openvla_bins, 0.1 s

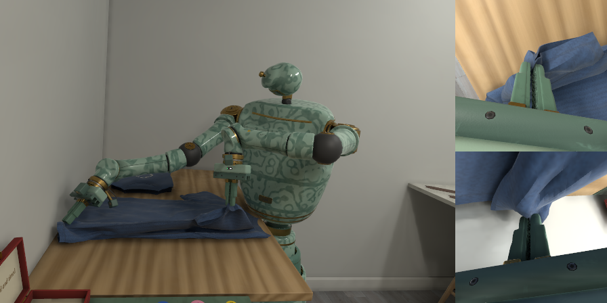R -487 209 1073, -41 69 -60, 84 2 -55, 2. L 9 161 1117, -6 100 -4, -92 -4 39, 5. Base. Camera 1319, 11 -98 -19

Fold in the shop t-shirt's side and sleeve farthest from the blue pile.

128 127 127 128 128 128 0 129 128 122 131 128 128 16 128 128 128
